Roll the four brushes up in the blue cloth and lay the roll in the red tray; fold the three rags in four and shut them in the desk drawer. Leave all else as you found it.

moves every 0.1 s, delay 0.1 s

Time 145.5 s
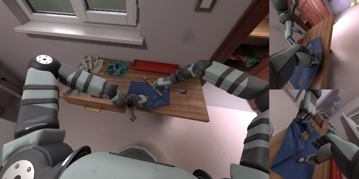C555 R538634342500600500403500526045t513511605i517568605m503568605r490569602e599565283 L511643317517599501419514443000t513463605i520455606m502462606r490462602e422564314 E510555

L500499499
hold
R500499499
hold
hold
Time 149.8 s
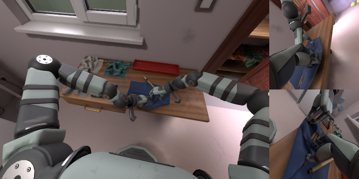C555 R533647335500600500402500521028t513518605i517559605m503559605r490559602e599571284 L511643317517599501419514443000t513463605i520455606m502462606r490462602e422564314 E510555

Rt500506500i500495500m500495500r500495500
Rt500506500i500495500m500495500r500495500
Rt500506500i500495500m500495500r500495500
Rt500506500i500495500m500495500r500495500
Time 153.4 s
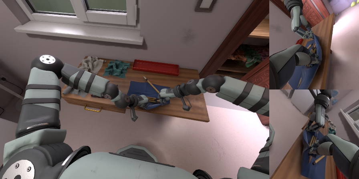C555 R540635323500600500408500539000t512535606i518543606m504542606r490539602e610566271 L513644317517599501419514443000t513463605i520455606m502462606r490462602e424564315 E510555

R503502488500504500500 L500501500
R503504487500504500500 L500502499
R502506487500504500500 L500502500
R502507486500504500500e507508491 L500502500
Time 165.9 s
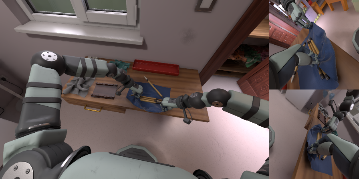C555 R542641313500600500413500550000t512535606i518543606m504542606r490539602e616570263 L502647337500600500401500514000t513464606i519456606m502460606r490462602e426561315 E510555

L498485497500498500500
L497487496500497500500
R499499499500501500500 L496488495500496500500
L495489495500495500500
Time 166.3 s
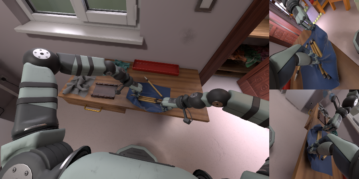C555 R542641312500600500413500550000t512535606i518543606m504542606r490539602e616570263 L501642336500600500400500510000t513464606i519456606m502460606r490462602e424557314 E510555

R500499499500501500500 L494490494500494500500
L493491492500493500500
R500500499500502499500 L491491490500493500500
L491492489500493500500
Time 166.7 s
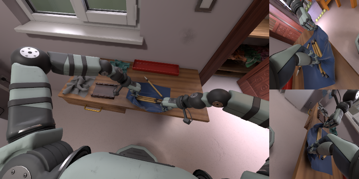C555 R542641312500600500414500551000t512535606i518543606m504542606r490539602e616570262 L499638334500600500400500501000t513464606i519456606m502460606r490462602e420555311 E510555

R499499499500501500500 L491494489500493500500
R499499499500501500500 L492496490500493500500
R499499499501502500500 L493499490500493500500
R500499499501503500500 L493501489500493500500
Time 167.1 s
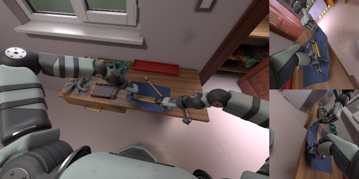C555 R542641313500600500415500553000t512535606i518543606m504542606r490539602e616570263 L495636330500600500401500490000t513464605i519455606m502460606r490462602e414553308 E510555

R500500499500504500500 L493504489500493500500
R499499498500504500500 L493505489500493500500
R499499498500503500500 L494506488500493500500
R500499499500503500500 L494507488500493500500
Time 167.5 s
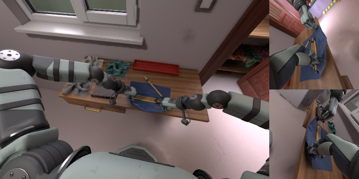C555 R542641312500600500418500557000t512535606i518543606m504542606r490539602e616570262 L493637326500600500402500481000t513464605i519455606m502460606r490462602e410554307 E510555

R500499498500504500500 L495507488500492500500
R500499497500504500500 L496507488500492500500e494508499
R499500496502504502500 L496507488501494498500
R499502495503504503500 L496507488502496496500
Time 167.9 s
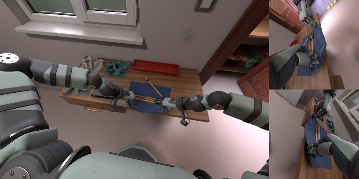C555 R542640312500600500421499562000t512535606i518543606m504542606r490539602e617570262 L491641321500600500405500469000t513464605i519455606m502460606r490462602e408556306 E510555

R499504493504504504500 L496507488502496495500
R499505491504504505500 L497507488502496494500
R499507489504504505500 L497507488502496494500
R499508487504504504500 L496508489503496494500
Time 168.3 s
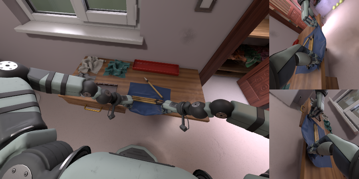C555 R542642309493600506425491566000t512535606i518543606m504542606r490539602e619573257 L490644316508600503407509463000t513464605i519455606m502460606r490462602e402561303 E510555

R499509486504504504500 L497508489503496494500
R499509487504504504500 L497508490502496495500
R499506491502503503500 L498505494501497497500
Rm500490495 L499501497
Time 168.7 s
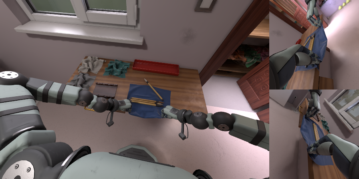C555 R541646304488599512430483569000t512535606i518543606m504542606r490539602e622578250 L489647312515599507411517458000t513464605i519455606m502460606r490462602e397569300 E510555

hold
hold
hold
hold
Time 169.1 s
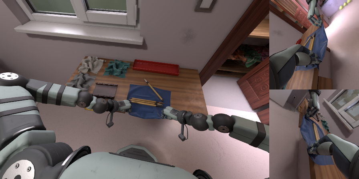C555 R541647304488599512430483570000t512535606i518543606m502541606r490539602e622578249 L489648312516599507411517458000t513464605i519455606m502460606r490462602e396570300 E510555

hold
R499499499
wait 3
R500505499 L500504499
R500509499501500500500 L501509498
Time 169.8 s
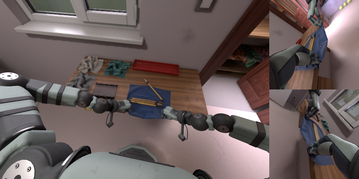C555 R541647304488599512430483570000t512535606i518543606m502541606r490539602e622578249 L489647312516599507411517458000t513464605i519455606m502460606r490462602e396570300 E510555

R500511499 L501511498
R500510499 L500511499
R500510499 L499510499
R500510498t504533484m502492495 L499509499t504467484i496521490
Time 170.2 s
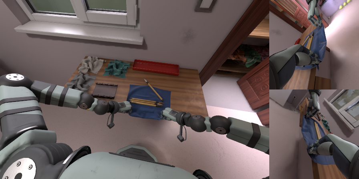C555 R541650304488598513430482570000t512535606i518543606m502540606r490539602e622581249 L489651312516598507411517458000t513464605i519455606m502460606r490462602e397572301 E510555

Rt503522490i499488494m501498497r499505501 L499506499t502478490i497513494m502503497r499495500
R500501499t501501498i500504499m500510500r499510501 Lt500500498i498497499m501490500r499488501
Rt500485499i499514500m500514500r499518501 Lt500515499i500487499m500485500r499482500
Rt499481499i498516500m501513500r500514500 Lt500519499i502484499m501483500r500487500
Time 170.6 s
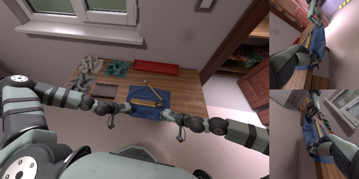C555 R541654304488598513430482569000t513537605i521545606m503544605r489543602e622582250 L489654312516598507411517458000t512463605i516453606m503457605r489457603e397574301 E510555

Ri498513500m500511500r501508499 Lt500517499i501488499m501487499r501489499
Rt500493500i499505500m500506500r501508500 Lt500508500i500496500m501494500r501487500
Rr500508500 Lt500502500r501487500
Ri500499500 Li500501500r500488501
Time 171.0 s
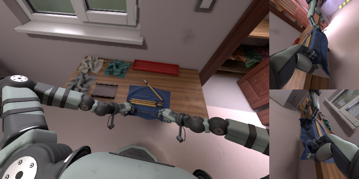C555 R541654304488598513430482570028t512519604i518560606m503559605r490556602e622582250 L489654312516598507411517458029t513481604i518439605m503440605r490445601e397574301 E510555

Rr499506500
Rr499506501
Lr499494502
hold
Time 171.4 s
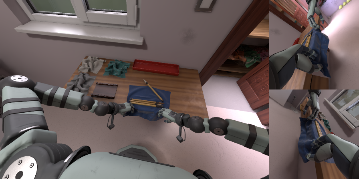C555 R541653304488598513430482569028t513519605i518560606m503560605r490560601e622582250 L489654312516598507411517458028t513481604i518440605m504440605r491439601e398574301 E510555

hold
Lr498494502
Rr499504502
hold
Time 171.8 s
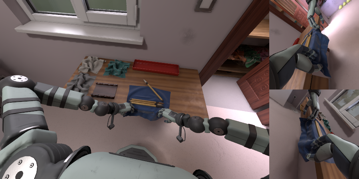C555 R541653304488598513430482569028t513519605i518559606m503560605r490560601e622582250 L489654312516598507411517458028t513481604i518440605m504440605r491439601e398574302 E510555

Lr498494501
Lr497494501
hold
Rr499505501
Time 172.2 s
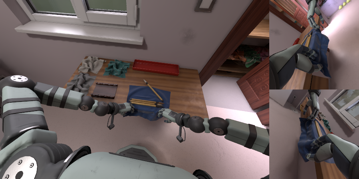C555 R541653304488598513430482569028t513519605i518559606m503560605r490560602e622582250 L489654312516598507411517458028t513481604i518440605m504440605r490440602e398574302 E510555

R501500501 L499499503
R504490498499500499500 L494488502500500501500r497495501
R508478495498500499500 L489476501500500502500
R510473493498500499500r499500500 L489471500
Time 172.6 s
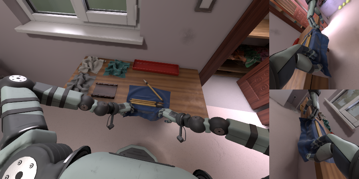C555 R542652304488598512430483570028t513519605i518559606m503560605r489563603e622581249 L488653312515599507411517459028t513481604i518440605m504440605r489438603e396573300 E510555

R511474493498500498500r500497499 L491473497499500502500r501503500
R512479496498498498500r501496499 L495478499499499502500r502505499
R513484500498496498500t500502500i500497500m500498500 L500484503499499502500i500501500m500501500r502503499
R515487504498495498500t500501500i500498500m500499500r500495500 L506487509498498503500t500497500r501503499e512486509
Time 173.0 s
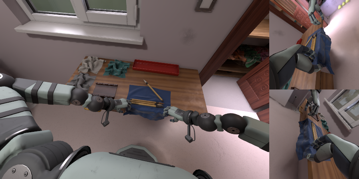C555 R547641301490599510429486569028t513519605i518559606m503560605r489562602e624575243 L484642312513599506410514458028t513481604i518440605m504440605r488438603e393565296 E510555

R517489508498494497500t500508499i500495499m500497500r500495500 L510488514498498503500t501489498i500505499m500503499
R519490512498494497500t500501500i500498500m500499500r500499500 L513489519499498503500t500499500i500501500m500501500
R519490515498494497500t500502500i500498500m500499500r500499500 L515490523499498503500
R520491517498493497500t501511497i500493498m500496499r500499500 L518490526499498503500
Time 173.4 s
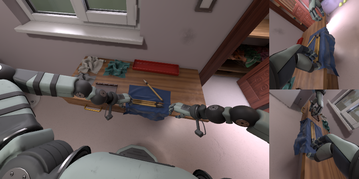C555 R553637304493600506424490564021t513523604i518556605m503558605r489557602e624572241 L487637316509600504411510456020t513475603i518443605m504442605r489440602e399558300 E510555

R520492519498493497500t500501500i500499500m500499500 L520491527498498503500
R518493520498494497500i500502500m500499500e497497515 L521493528498498503500i500499500
R517495520498494497500t499495501i500504501 L521495527499498503500
R515497519498494497500 L520497525499498503500
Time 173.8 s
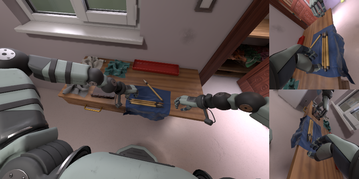C555 R562633312497600502417496556016t513526604i518553605m503556605r489556602e623569245 L496634329503600501412504452025t513479604i518442605m504442605r489441602e411551307 E510555

R513498519499494498500t500500501i500499500m500499500r500498500 L519498523499498502500
R512499518500495498500t500504500i500496500m500495500r500495500 L518499520500498501500
R511499517500496499500t501506498i500496499m500498499 L518500518
R510499517500496500500t500501500i500499500m500499500r500499500 L518501517501499500500
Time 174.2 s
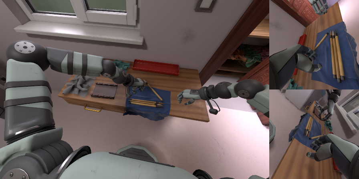C555 R568632321500600500413500549016t513525605i518554605m503554605r489554602e621567252 L504633339500600500413500450025t512479604i518441605m504442605r489441602e423550311 E510555

R510500517500496500500t500500501r500499500 L518503517500499500500e521509509
R510500518500496499500t501508498i500495499m500497500 L519504517500499500500
R509500518500496499500t499500500i500500501m500499500 L520506517500499500500
R509500518500496500500t500503499i500499500 L520507516501499500500
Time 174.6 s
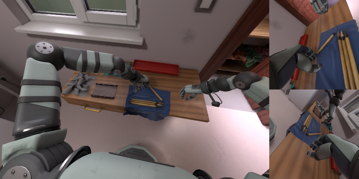C555 R573633328500600499410500544010t513529604i518551605m503552605r489552602e618566259 L512635347499600500414499449025t512479604i518441605m504442605r489441602e432552315 E510555

R509500518501497500500t499497501i500501500m500499500 L521507515501499499500
R508501519501497500500t500498501m500499500 L521509515500499499500
R506501519500496500500 L521510515500498500500
R505501520500496500500 L521512514
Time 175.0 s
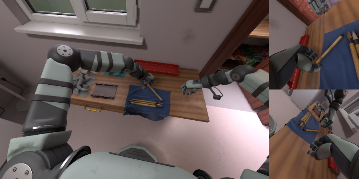C555 R577633337500600500408500539009t513529604i518550605m503551605r489551602e613565266 L522638354500600500415500447025t512479604i518441605m504442605r489441602e443556317 E510555

R505501519500497499500 L521512513501499500500
R502500512500498499500 L514507508
R500500504
R499499499
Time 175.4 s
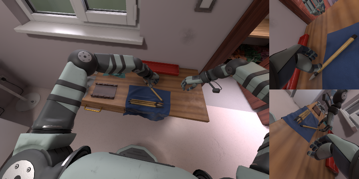C556 R579634344500600499406500535010t513528605i518551605m503551605r489551602e607564274 L530643359499600500416499446025t512479604i518441605m504442605r489441602e454561317 E510555

hold
hold
hold
L499500500
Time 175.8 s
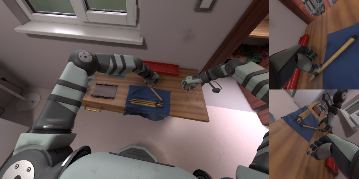C555 R580634345500600500406500534010t513528605i518551605m503551605r489551602e607564275 L530643359499600500416500446025t512479604i518441605m504442605r489441602e454561318 E510555

L498500500
hold
hold
hold
